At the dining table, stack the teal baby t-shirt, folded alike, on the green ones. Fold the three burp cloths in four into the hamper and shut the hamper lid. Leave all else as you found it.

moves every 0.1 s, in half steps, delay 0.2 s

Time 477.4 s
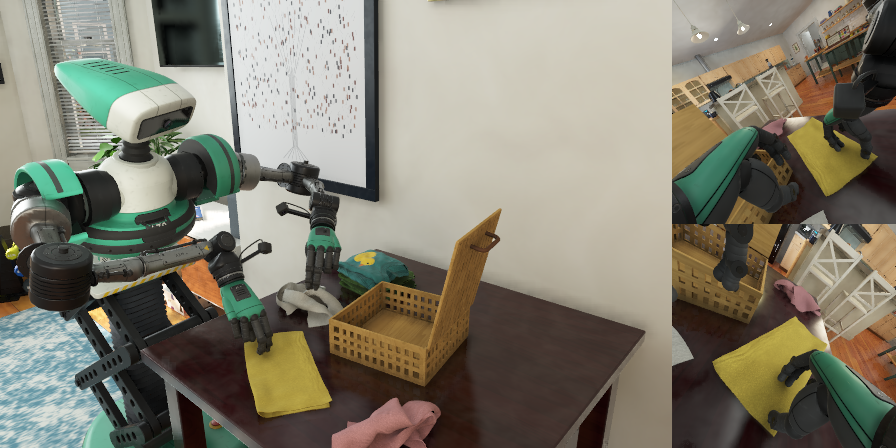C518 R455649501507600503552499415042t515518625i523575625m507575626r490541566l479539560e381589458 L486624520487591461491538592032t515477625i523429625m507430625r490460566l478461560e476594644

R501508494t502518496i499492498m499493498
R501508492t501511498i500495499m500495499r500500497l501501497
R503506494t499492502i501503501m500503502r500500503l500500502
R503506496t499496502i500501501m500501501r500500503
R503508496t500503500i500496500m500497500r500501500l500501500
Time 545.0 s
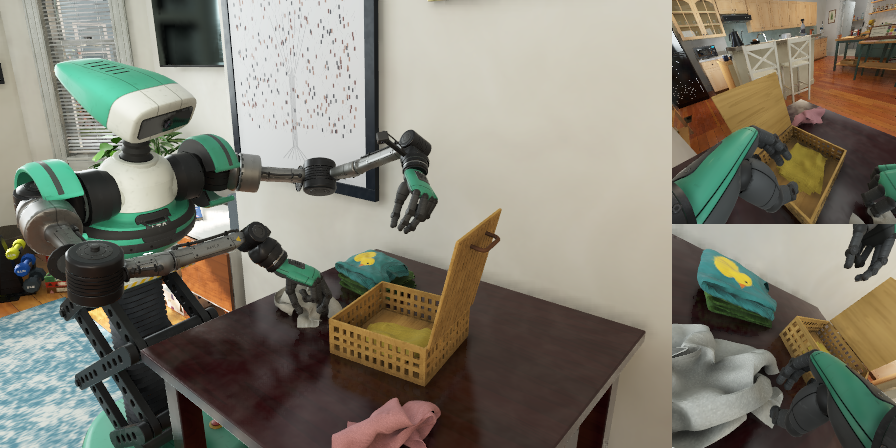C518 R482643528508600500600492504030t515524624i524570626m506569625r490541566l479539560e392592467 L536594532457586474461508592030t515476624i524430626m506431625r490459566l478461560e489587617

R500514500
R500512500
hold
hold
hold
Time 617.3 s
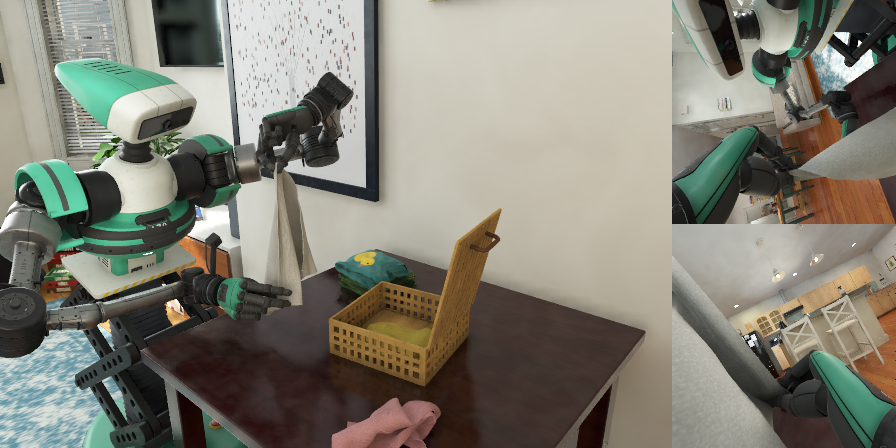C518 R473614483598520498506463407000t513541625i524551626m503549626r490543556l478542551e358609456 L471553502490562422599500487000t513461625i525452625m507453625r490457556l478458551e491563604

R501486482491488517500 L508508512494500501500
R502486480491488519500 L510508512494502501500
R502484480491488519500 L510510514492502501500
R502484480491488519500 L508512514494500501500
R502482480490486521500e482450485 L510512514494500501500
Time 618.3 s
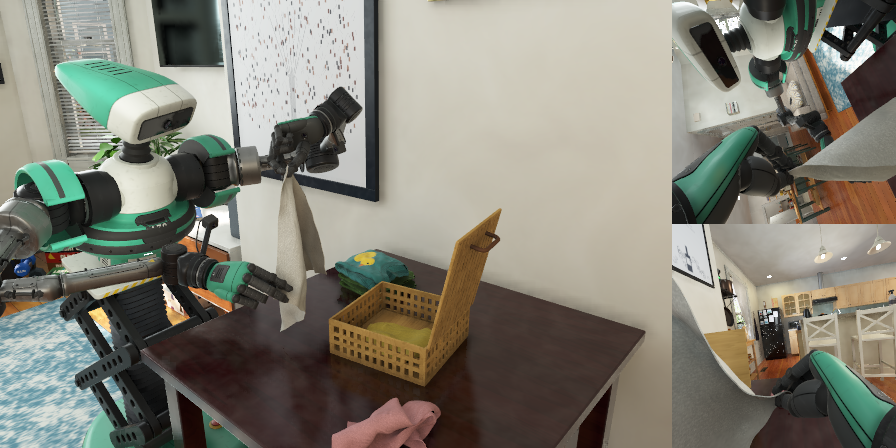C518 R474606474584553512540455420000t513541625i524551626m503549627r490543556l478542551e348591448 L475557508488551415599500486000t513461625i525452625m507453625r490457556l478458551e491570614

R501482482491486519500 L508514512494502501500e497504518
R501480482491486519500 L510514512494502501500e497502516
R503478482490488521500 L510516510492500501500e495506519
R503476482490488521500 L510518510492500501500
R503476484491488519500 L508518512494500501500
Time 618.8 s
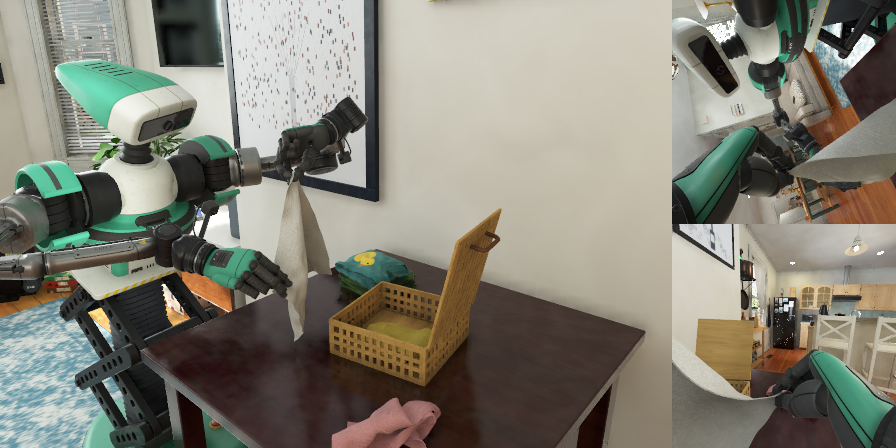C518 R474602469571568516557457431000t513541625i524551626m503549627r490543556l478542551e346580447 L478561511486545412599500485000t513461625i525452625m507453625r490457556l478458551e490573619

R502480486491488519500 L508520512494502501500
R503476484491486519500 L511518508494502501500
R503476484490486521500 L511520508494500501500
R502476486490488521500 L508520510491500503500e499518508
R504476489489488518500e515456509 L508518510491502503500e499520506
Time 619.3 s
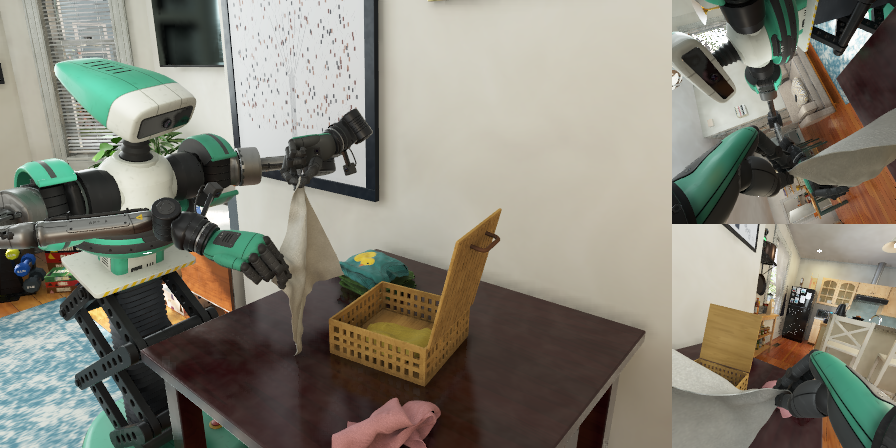C518 R474596465558580517571462441000t513541625i524551626m503549627r490543556l478542551e346568447 L481564514486539409599500484000t513461625i525452625m507453625r490457556l478458551e488575624

R504478489489488518500 L509518508494502501500e497516508
R504476489491488519500 L507516507494500501500e497512508
R504478491491486519500 L505518507492500501500e497514508
R503482492490486521500 L507518505492500501500e497514506
R505478493490488521500 L508516503494502501500e497512504
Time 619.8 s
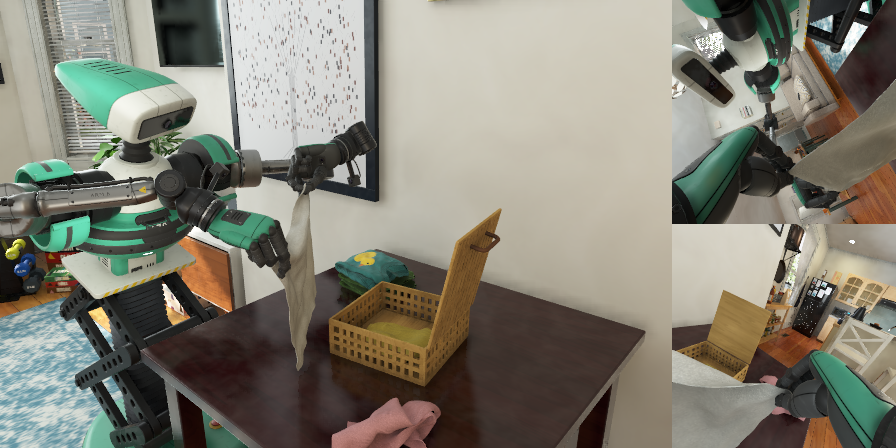C518 R475589461540590515583470454000t513542625i524551626m503549627r490543556l478542551e350557449 L483568516485533407599500484000t513461625i525452625m507453625r490457556l478458551e487580627

R505480495491488519500 L508518503494502501500e498512502
R505480495489488518500 L508518501492500501500e498514502
R505480493489486518500 L508516501492500501500e498514502
R505482495491486519500 L508516501493500503500e498516502
R505480495491488519500 L508516499493500503500e498516500
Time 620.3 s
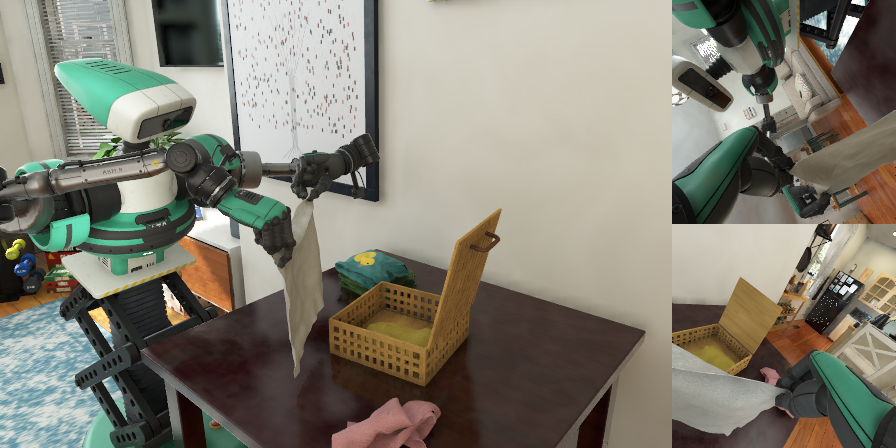C518 R476583459521597510593483467000t513542625i524551626m503549627r490543556l478542551e358552452 L485573517484526405599500483000t513461625i525452625m507453625r490457556l478458551e486584628

R505482497491490517500 L506516499494502501500e498512498
R504484499491490515500 L506514501494502501500e498514498
R502486498492492513500 L504510501e498514498
R502492498494494509500 L502510498496500499500e501510496
R500496498497496506500 Le500504498
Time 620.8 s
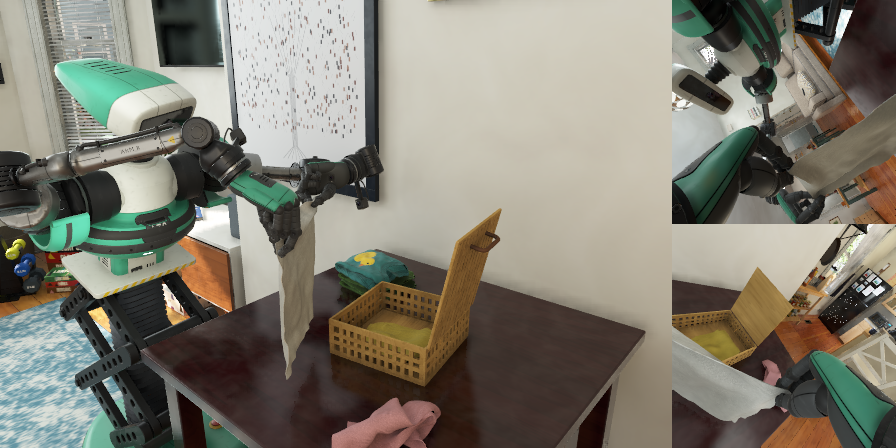C518 R476578457503600502598497480000t513542625i524551626m503549627r490543556l478542551e367548456 L487577517483519403598500482000t513461625i525452625m507453625r490457556l478458551e486588628

hold
hold
R500502502
hold
hold
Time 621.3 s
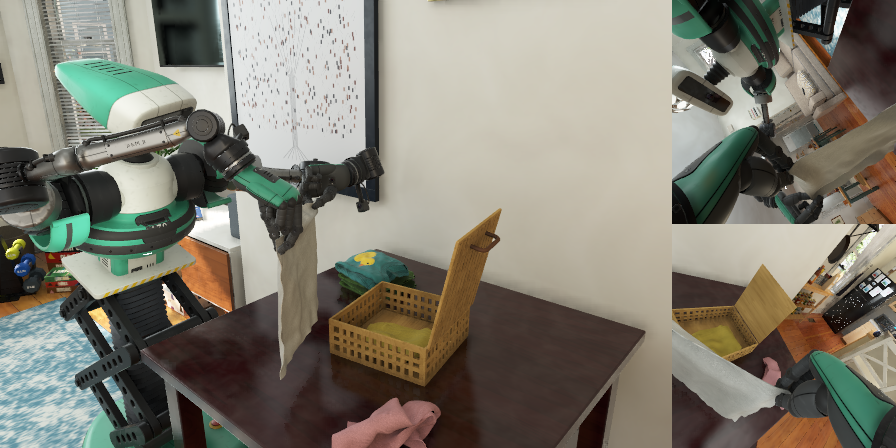C518 R477577457499600500598501482000t513542625i524551626m503549627r490543556l478542551e370547458 L487577516483518403598499482000t513461625i525452625m507453625r490457556l478458551e486590628

hold
hold
hold
hold
hold
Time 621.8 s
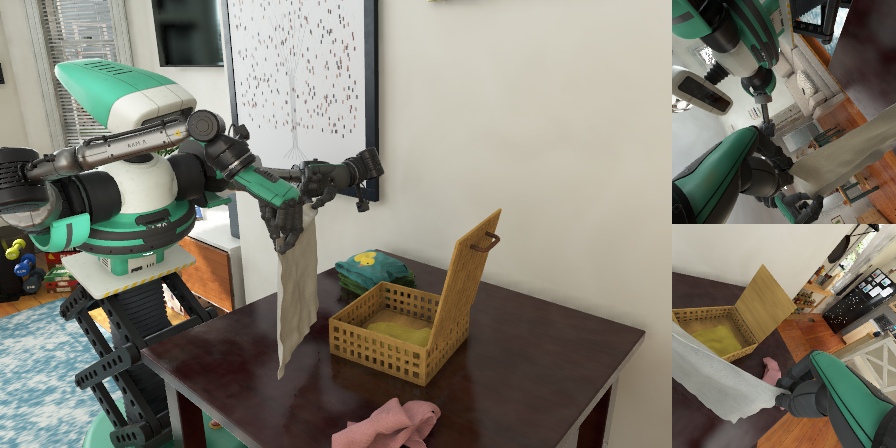C518 R477577457500600500598501482000t513542625i524551626m503549627r490543556l478542551e370547458 L487577516483518403598499482000t513461625i525452625m507453625r490457556l478458551e486590628

hold
hold
R509508497 L510508500
R519514493 L520516500e502512486
R524522492 L525524498500500502500e501522484
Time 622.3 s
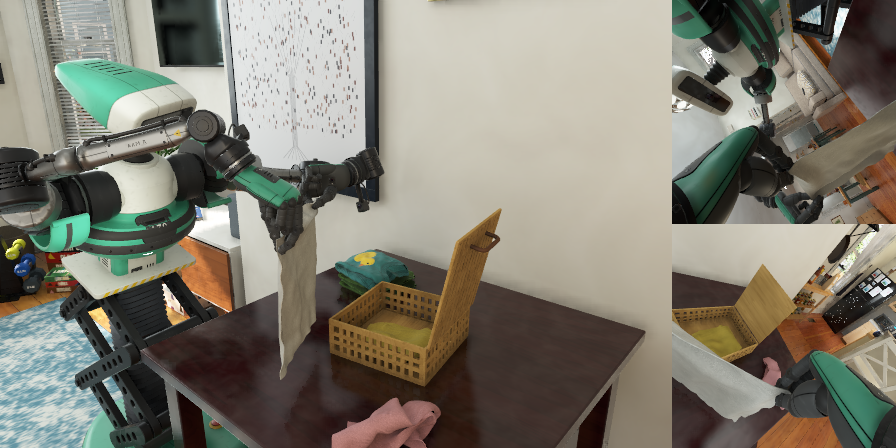C518 R477577457500600500598500482000t513542625i524551626m503549627r490543556l478542551e370547458 L488577516483518403598499482000t513461625i525452625m507453625r490457556l478458551e486590628

R522526492 L522528500e499524484
R511532496498500498500 L512532502e496526489
R496534497 L498536502e492526499
R482538501500500500500 L483538505e490526508
R471536505 L472534507e487524516
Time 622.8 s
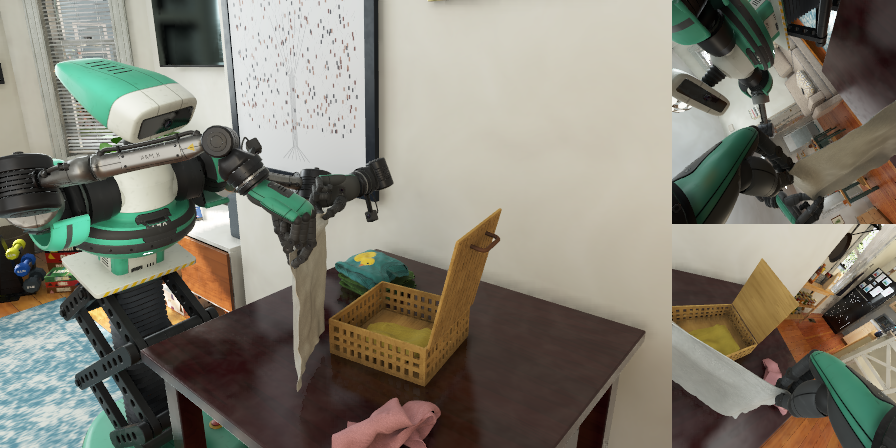C518 R482584456500600500598500482000t513542625i524551626m503549627r490543556l478542551e374549459 L493584516482517403598500482000t513461625i525452625m507453625r490457556l478458551e485596625

R464530506502500502500 L464530508502498502500e484522522
R462522507501500504500 L460524509e482520521
R460524509501500506500 L457522511502498502500e482520521
R458524507501500508500 L458522509504496503500e482520523
R460526505501500506500 L462524509503496505500e480520521
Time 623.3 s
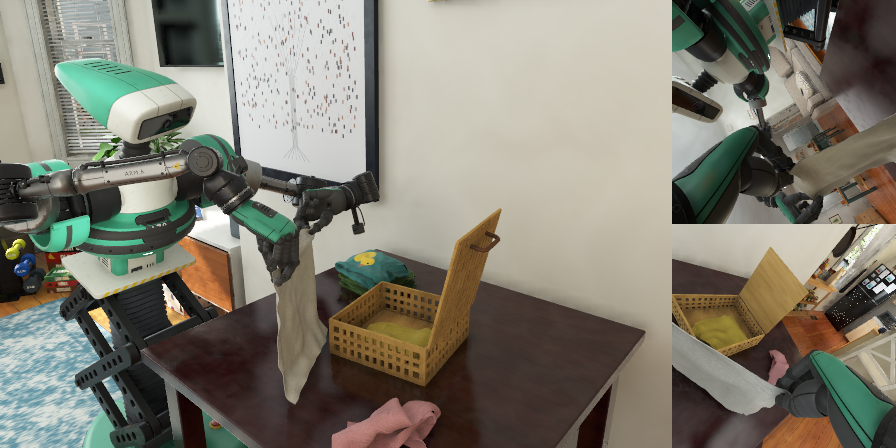C518 R473591457498600501598502482000t513542625i524551626m503549627r490543556l478542551e366552454 L484592518483518403599501483000t513461625i525452625m507453625r490457556l478458551e481603629

R464526506501500504500 L464526508503496505500e478520520
R466528508501500504500 L464530508503496505500e476522518
R466532506501500506500 L464532508503496505500e474526518
R467534504 L468532508503494505500e473528515
R469534505501500504500 L468532508503494505500e471530515
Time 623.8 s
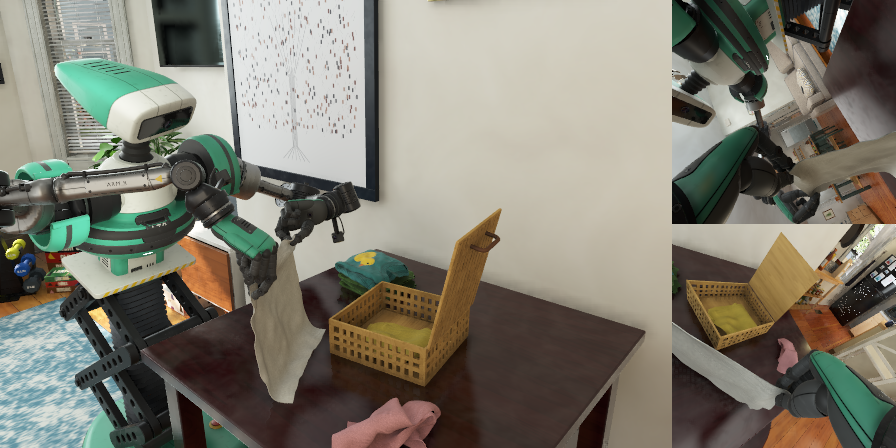C518 R463599459493600502598507482000t513542625i524551626m503549627r490543556l478542551e358553452 L474599519486520403599506487000t513461625i525452625m507453625r490457556l478458551e475609635

R468534507501500504500 L466532508505494507500e469528515
R466534506501500506500 L466532508505494507500
R466534506501498506500 L468532508505492507500
R468536507501498504500 L468534508506492509500
R469536505501500504500 L466534506506492509500
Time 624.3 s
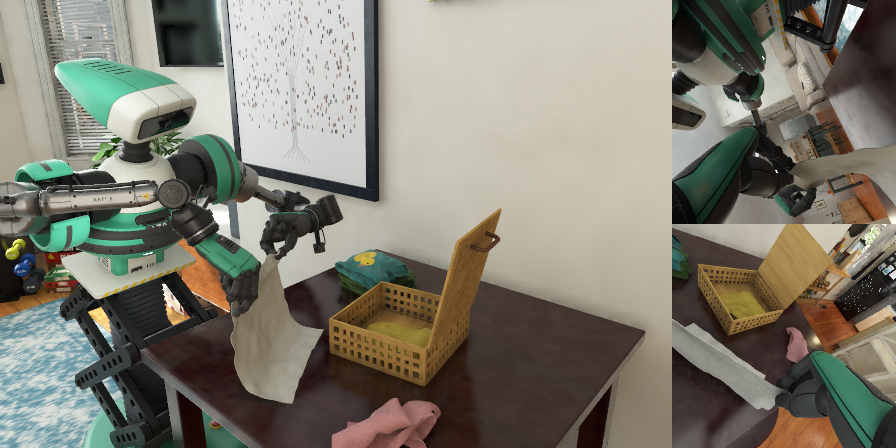C518 R454607461489599502598511482000t513542625i524551626m503549627r490543556l478542551e352556450 L465608521491523403599512493000t513461625i525452625m507453625r490457556l478458551e467617640

R471534505501500506500 L466532506505490507500
R473532505 L470530507505492507500
R475528504501500504500 L475528506505494507500
R479524502 L479524504505494505500e491492517
R486518501 L485518503503496505500e493490515
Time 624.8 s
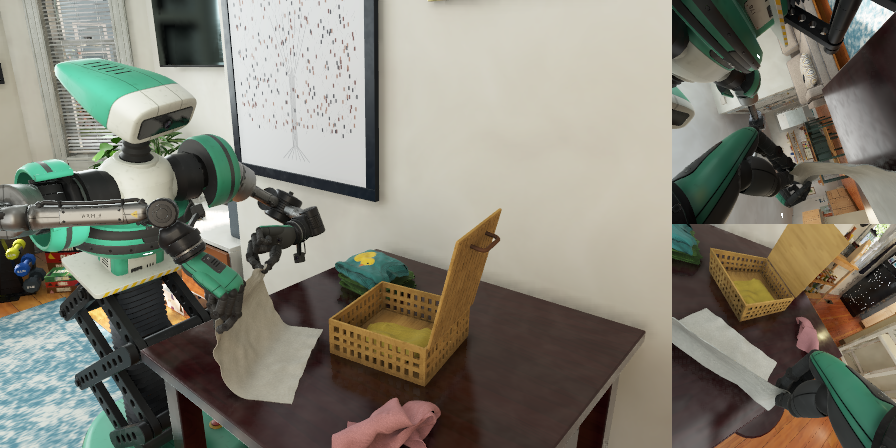C518 R446616462485599503597515482000t513542625i524551626m503549627r490543556l478542551e346560449 L456616523497527404598519502000t513461625i525452625m507453625r490457556l478458551e459618646

R492512501500500502500 L493510503502498502500
hold
hold
L500502502
R500500500
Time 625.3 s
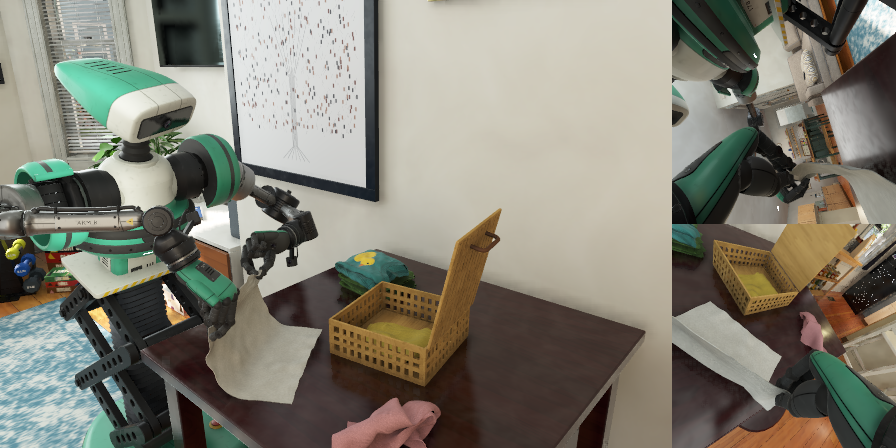C518 R443619463483599503597517482000t513542625i524551626m503549627r490543556l478542551e344561448 L454619523499529404597522505000t513461625i525452625m507453625r490457556l478458551e457617649

hold
hold
R502502498 L504504499502496502500
R506504499 L507504497503494507500
R511506498500500502500 L511506498506492509500
R511506498 L513506496508490510500
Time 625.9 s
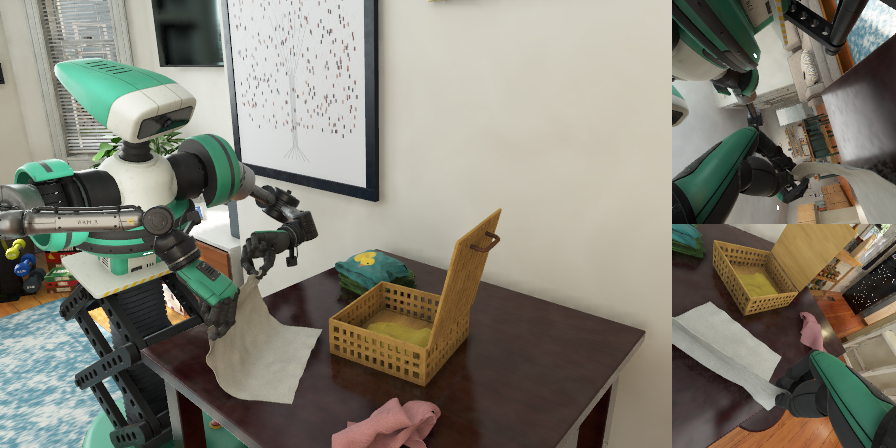C518 R443619462483599503597517482000t513542625i524551626m503549627r490543556l478542551e344561448 L454619523499530404597522506000t513461625i525452625m507453625r490457556l478458551e457617649

R513508498502500502500 L515506497508488512500
R514508499 L515508495508486514500
R514510499500498502500 L515508495508484514500
R515510497 L515508495510486512500
R515510497500500502500 L515508495510486512500
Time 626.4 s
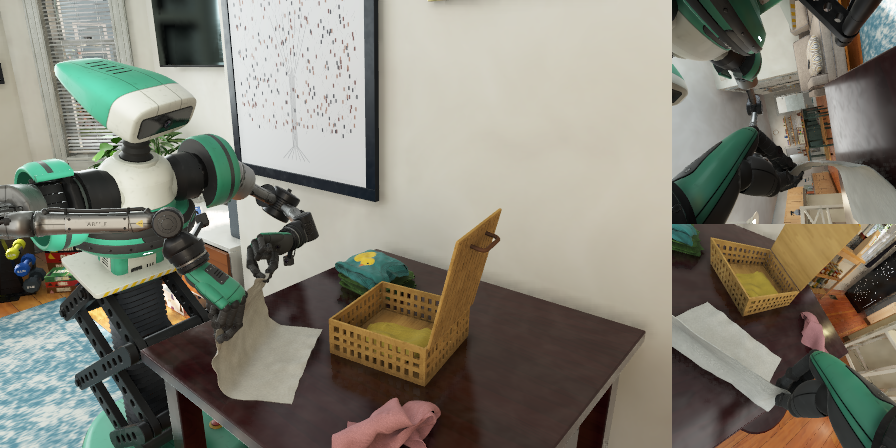C518 R446620462482598504597519482000t513542625i524551626m503549627r490543556l478542551e348561448 L457620522504535407594530516000t513461625i525452625m507452625r490457556l478458551e457616649

R515510497 L517510495508486514500e511482506
R514510499500500502500e520492504 L515510497508486514500e511480506
R515510497501500504500 L515510497510486514500
R514510499501500504500 L515510497510486512500
R514512499499500504500 L515510497508486512500
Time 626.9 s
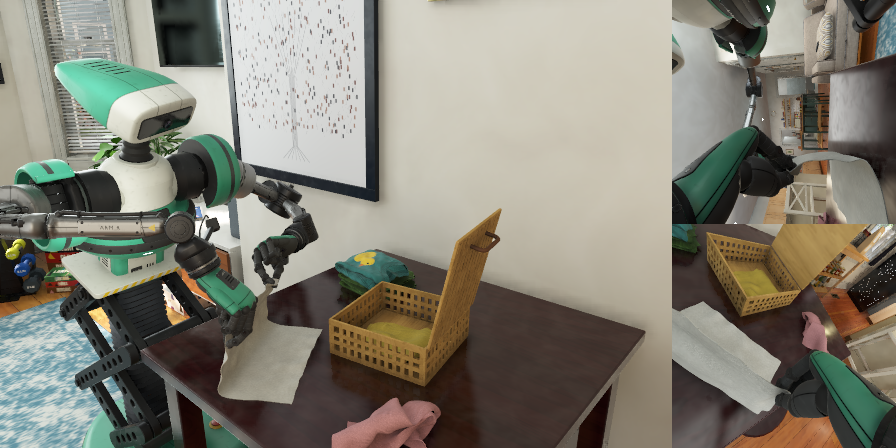C518 R451623461480598504596521482000t513542625i524551626m503549627r490543556l478542551e353561449 L462623520513545412585540533000t514460625i525452625m507452625r490457556l478458551e459613651

R515512497499500504500 L513510496508486514500
R515512497501500504500 L513512496510486514500
R517512497 L515512497510486514500
R517514497501500504500 L515512497510486514500
R514516499 L515512497508486512500
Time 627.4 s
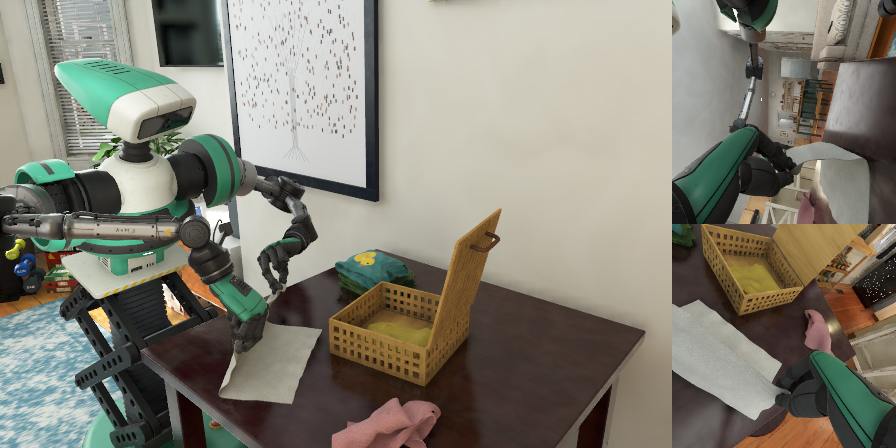C518 R455625461475597505595525483000t513542625i524551626m503549627r490543556l478542551e360561450 L466626519518554418575547547000t514460625i525452625m507452625r490457556l478458551e462608651

R515516497499500504500 L515514497508486512500
R517514497499500504500 L513514496510486514500
R517514497501500504500 L513514496510486514500
R515516497 L515516497508486514500
R515518497499498504500 L515516497508486512500
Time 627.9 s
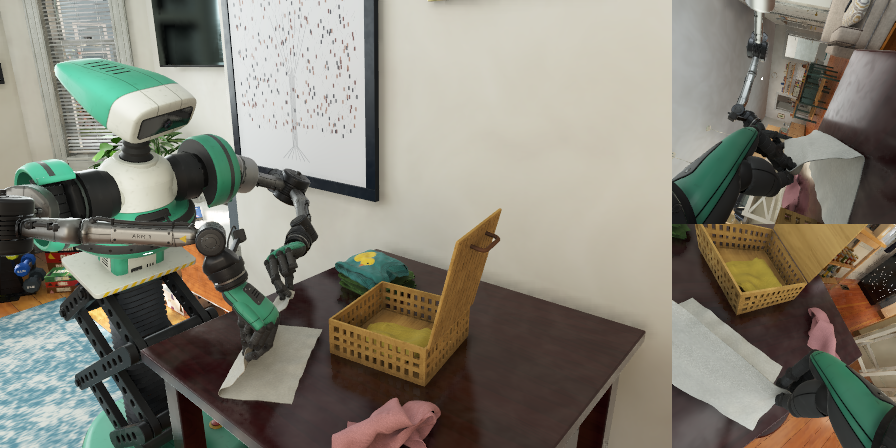C518 R458628460472596505594529483000t513542625i524551626m503549627r490543556l478542551e366563451 L470629519521562425563551559000t514460625i525452625m507452625r490457556l478458551e467602650

R517518497499498504500 L515516497510486512500
R517518497501500504500 L515516497510486514500
R517520497501500504500 L517518497510486514500
R517522497499500504500 L517520497510488514500
R519524497499500504500 L517520497510488514500
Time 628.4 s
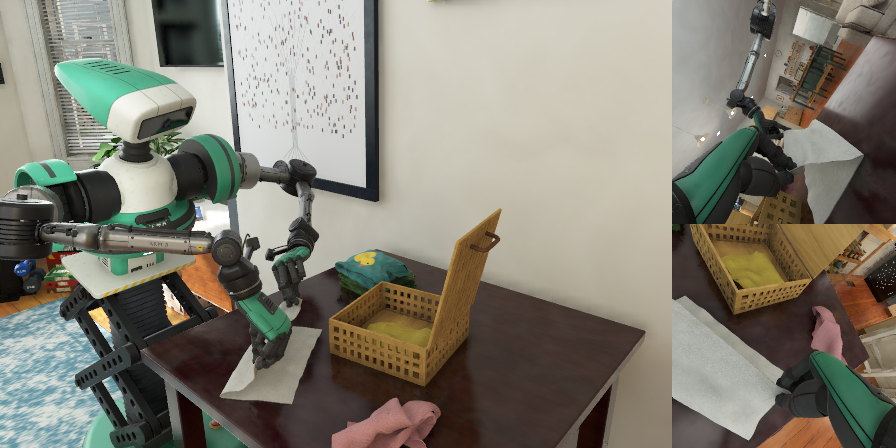C518 R463633459468595506593532484000t513542625i524551626m503549627r490543556l478542551e373566453 L475633518522571433547552571000t514460625i525452625m507452625r490457556l478458551e473594648

R519524495501500504500 L515522497510486514500
R519524495501500504500e530504515 L519524495510484514500
R517526497501500504500 L519526495510484514500
R517524497499500504500 L517522497508486512500
R515524497499500504500 L517520497506488509500
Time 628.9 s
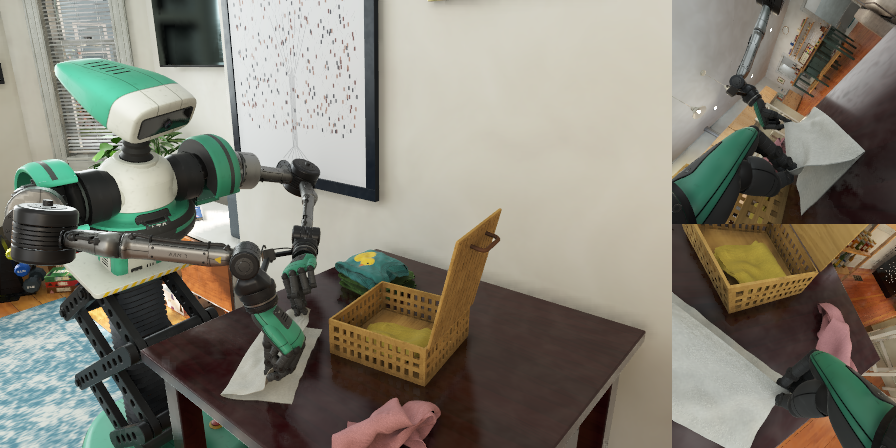C518 R468638459464593507592537484000t513542625i524551626m503549627r490543556l478542551e380569457 L479638517520579443531550581000t514460625i525452625m507452625r490457556l478458551e475595645

R513520496 L515518497504492509500
R509514497500500502500 L511514498505494507500
R504508499 L504508499504496503500
hold
hold
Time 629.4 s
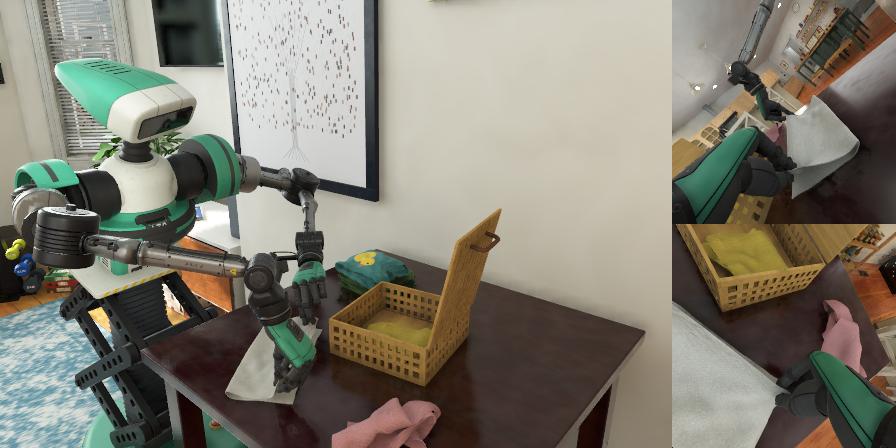C518 R472644458460592507590540484000t513542625i524551626m503549627r490543556l478542551e386573460 L484644516517585450516547587000t514460625i525452625m507452625r490457556l478458551e474601643

hold
hold
R500504498 L500504500
R502506498 L502506500
R502508500
R502506500 L502504500
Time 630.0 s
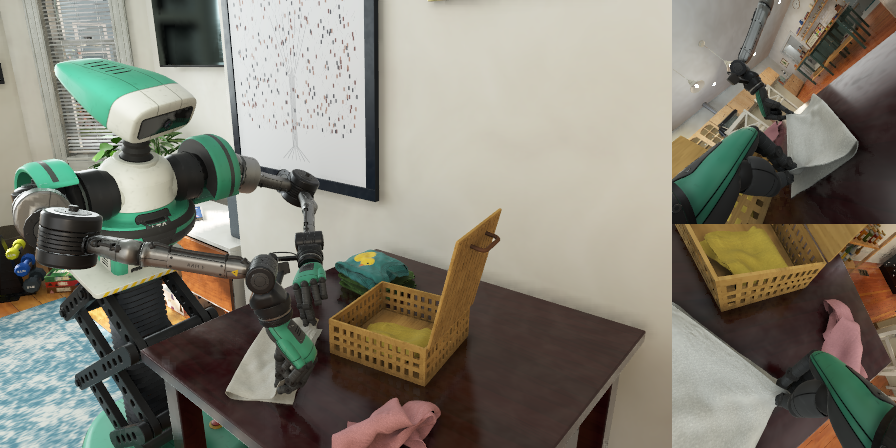C518 R472645458460591507590540484000t513542625i524551626m503549627r490543556l478542551e387573461 L484645516517585451516547587000t514460625i525452625m507452625r490457556l478458551e474602643

R502506498 L502506498
R502506498
hold
hold
hold
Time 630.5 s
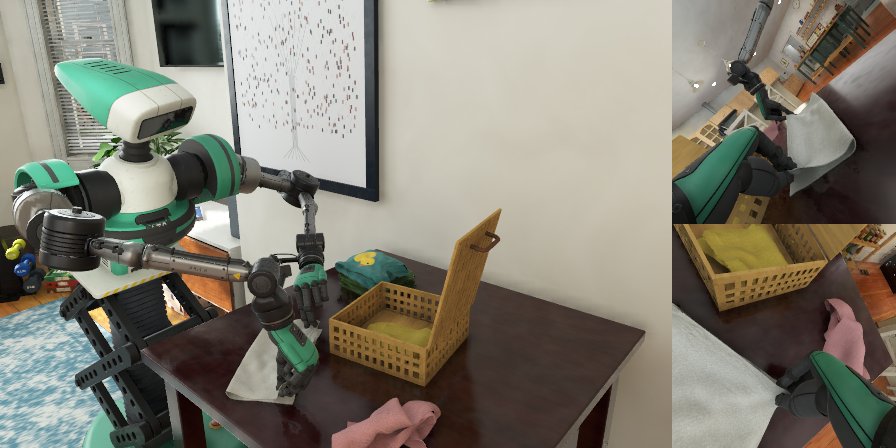C518 R473646458460591507590540484000t513542625i524551626m503549627r490543556l478542551e388574461 L484646515517585451516547587000t514460625i525452625m507452625r490457556l478458551e474602642

Rt504517494i498492497m503491494l500500501 L500502502t503483493i496507497m499505496r500500501
R502500500t503503497i499502499m503502497r500500503 L501500504t502495497i499497500m499496498r500501504l501502502
R504500499t502488499i500513500m502517500r500498505l501499504 L501500504t501510499i499485501m500485500r500502508l501501505
R506500499t500481500i500516500m500518499r500497508l501498505 L501498504t501514500i500481501m500482500r500501505l501502505
Rt499481500i500515499m500516499 L499498504t501515501i500483499m499483501l500501503
R504502501t500490500i499507499m500507499r500499505 L499498504t500508500i500491499m499492500r500500502l500500502
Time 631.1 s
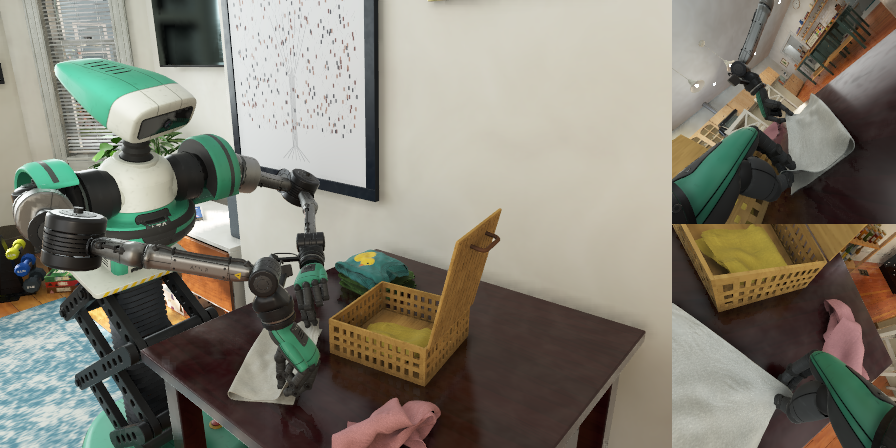C518 R473646457460592507590540484000t516541624i524556626m506555626r490542559l478542553e388574461 L484645516517585451516547587000t514461624i524448626m507446624r490459560l479459553e474602643

R504500499t500497500m500502500r500500502l500500502 L499500504l500500502
R504500499 L501500504m500501500r500500502
R504500501t500501500m500499500l500500502 L501500504r500500502l500500502
R504502501 L499498504
R504500499 L499498504r500501501l500500501
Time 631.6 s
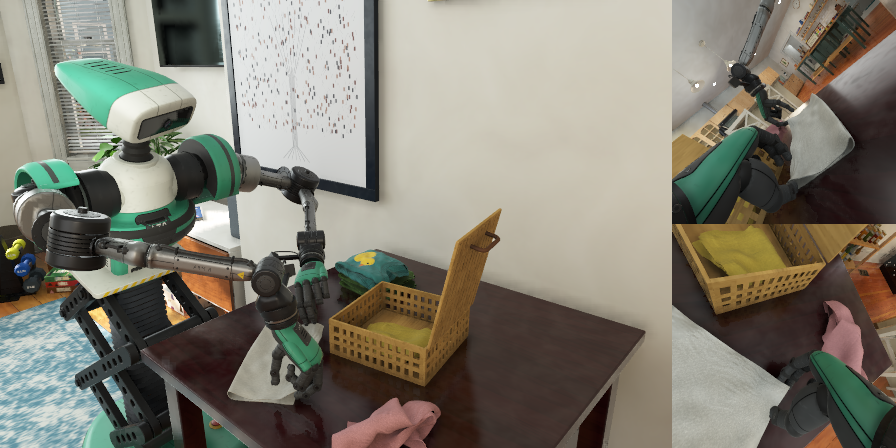C518 R475646457460591507590540484031t515524624i523569625m506570625r490540566l478540558e389574463 L485644517517585451516547587028t515475624i524431625m506431625r490459564l478460558e474600644

R504500499l501499501 L501500504
R504500501 L501500504l501501501
R504502501 L501500504
hold
hold
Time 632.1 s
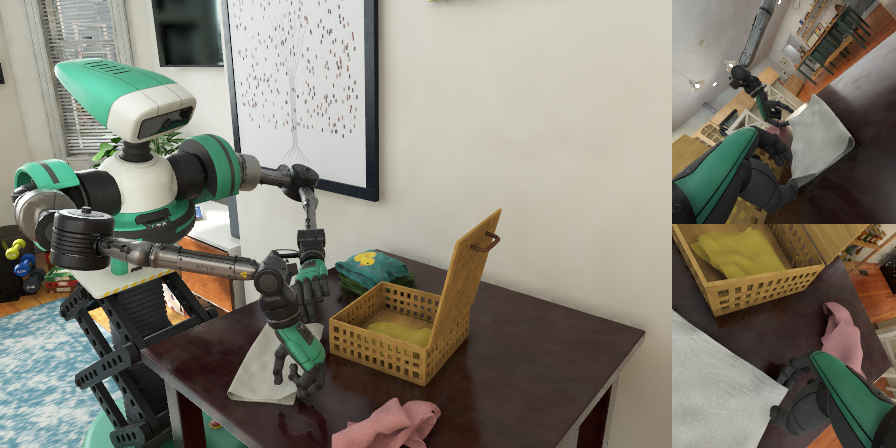C518 R476645457460591507590540484030t515524624i523569625m506569625r490540566l479539560e391575463 L485644518517585451516547587028t515475624i524431625m506432625r490460566l479461560e474598645

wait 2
R502492498t500496500i500504500m500504500 L500500512t500503500i500497500m500496500
R504484499t500494500i500506500m500506500 L502498525t500506500i500494500m500494500
R504476501 L506494534
R502474502500504498500 L510490534501498504500
R499474506499512494500 L517482528506496509500
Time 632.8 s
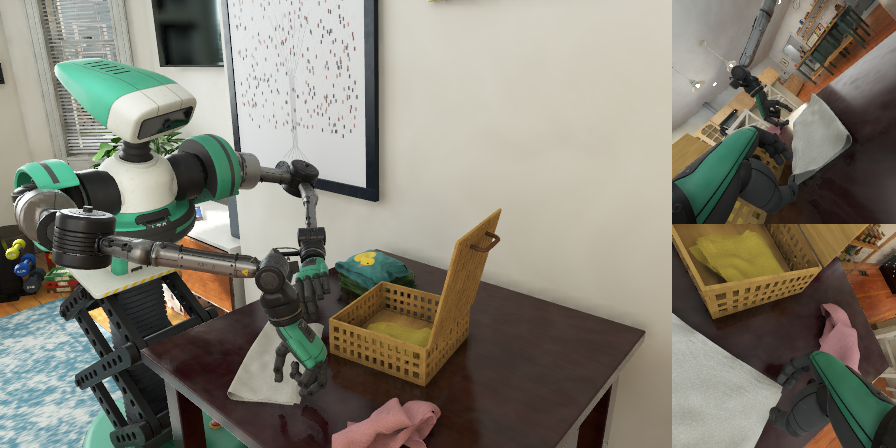C518 R477644457460591507590540484034t515522624i523572625m506571625r490540566l479539560e391574464 L485643520517585451516547587032t515477624i524430625m506430625r490460566l479461560e474594647

R494474511496518489500 L523472518510494514500
R486478520496522489500e465462478 L527464511511492516500
R483480525496522487500e465460480 L527458509513490517500
R481484527496522487500e464462483 L527456507513490519500
R481484529496522487500e468468486 L528456505511492518500
